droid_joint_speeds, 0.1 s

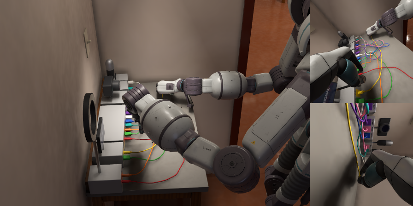R joints 11 18 -17 98 -45 -53 7, 667 -351 27, 33 -79 -52, 95 28 17, 0, tips 20 45 153, 24 69 155, 9 55 80. L joints 50 41 -50 96 74 -63 -29, 664 130 143, 0 -1 -100, -41 91 -1, 7, tips 21 -39 153, 24 -78 155, 9 -55 93. Torso joints 563. Base. Camera 327 1274 1084, 19 -80 -57, -98 -21 -4

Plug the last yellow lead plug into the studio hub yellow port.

[-0.02, 0.06, -0.01, 0.07, 0.09, 0.04, -0.06, 1.00, 0.000, 0.000, 0.000, 0.000, 0.000, 0.000, 0.000, 0.000, 0.000, 0.00, 0.00, 0.00, 0.00, 0.00, 0.00, 0.00, 0.94, 0.000, 0.000, 0.000, 0.000, 0.000, 0.000, 0.000, 0.000, 0.000, 0.000, 0.000, 0.000, 0.00]
